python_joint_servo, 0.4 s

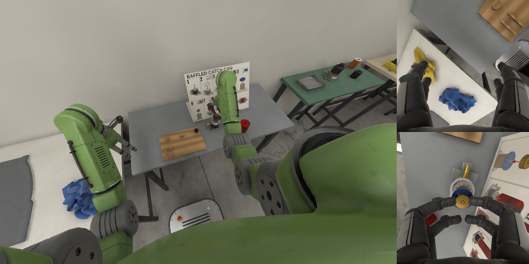R joints 12 24 20 70 116 153 90, 576 -303 90, 0 1 -100, 97 24 0, 19, tips 19 -18 131, 18 17 131, -18 11 128, -18 -10 128. L joints 5 -28 81 76 117 151 150, 483 235 196, 26 3 -97, -76 -61 -22, 126, tips 18 74 147, 18 -74 147, -18 -74 147, -18 74 147. Torso joints 760. Base. Head -17 57. Camera 101 -22 743, 51 -16 -84, -30 -95 0
right.servo_j([0.213, 0.424, 0.352, 1.226, 2.023, 2.671, 1.564])
right.gripper.move(0.019)
right.move_thumb(0.019, -0.018, 0.131)
right.move_index(0.018, 0.017, 0.131)
right.move_middle(-0.018, 0.011, 0.128)
right.move_ring(-0.018, -0.010, 0.128)
left.servo_j([0.093, -0.485, 1.412, 1.328, 2.039, 2.644, 2.609])
left.gripper.move(0.126)
left.move_thumb(0.018, 0.074, 0.147)
left.move_index(0.018, -0.074, 0.147)
left.move_middle(-0.018, -0.074, 0.147)
left.move_ring(-0.018, 0.074, 0.147)
torso.move(0.760)
base.move(0.000, 0.000, 0.000)
head.move(-0.305, 1.003)

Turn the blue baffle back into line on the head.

right.servo_j([0.213, 0.418, 0.258, 1.374, 1.908, 2.801, 2.292])
right.gripper.move(0.004)
right.move_thumb(0.019, -0.015, 0.130)
right.move_index(0.018, 0.012, 0.129)
right.move_middle(-0.018, 0.011, 0.130)
right.move_ring(-0.018, -0.011, 0.128)
left.servo_j([0.093, -0.484, 1.412, 1.327, 2.039, 2.644, 2.610])
